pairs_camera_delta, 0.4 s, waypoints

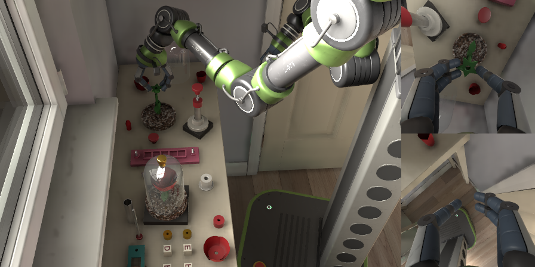R 219 -246 1528, -37 44 82, 52 -63 58, 22, tips 0 -20 145, 12 19 147, -12 19 147. L -139 -149 1372, 4 68 73, -98 16 -10, 27, tips 0 23 145, 12 -22 146, -12 -20 146. Base. Camera 1795, -1 -67 -74

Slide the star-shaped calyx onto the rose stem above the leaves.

R: position x=+0 y=+0 z=+0 grip=+1 thumb thumb_x=+0 thumb_y=+0 thumb_z=+0 index index_x=+0 index_y=+0 index_z=+0 middle middle_x=+0 middle_y=+0 middle_z=+0 | L: position x=-2 y=+12 z=+10 rotation rx=-0.1 ry=+0.3 rz=+0.5 grip=-15 thumb thumb_x=+0 thumb_y=-8 thumb_z=-2 index index_x=+0 index_y=+8 index_z=-2 middle middle_x=+0 middle_y=+5 middle_z=-2 | base forward=+0 left=+0 turn_left=+0.0
